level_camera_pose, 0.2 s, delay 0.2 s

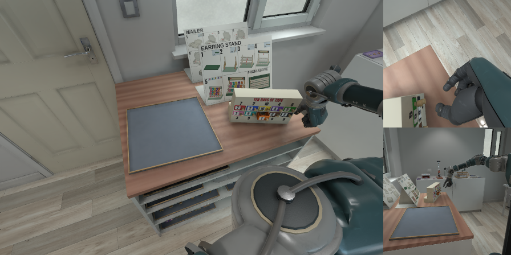R 454 491 508, -13 81 58, 77 45 -46, 13, tips 15 27 125, 16 66 126, 6 43 74, -10 40 66, -21 40 60. Base. Head -50 48. Camera 1426, 0 74 67, 100 0 0
R614623377487581558577545454013t500500500i500500500m500500500r500500500l500500500 B500500500 E500500

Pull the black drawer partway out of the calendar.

R613628379495583556592525471013
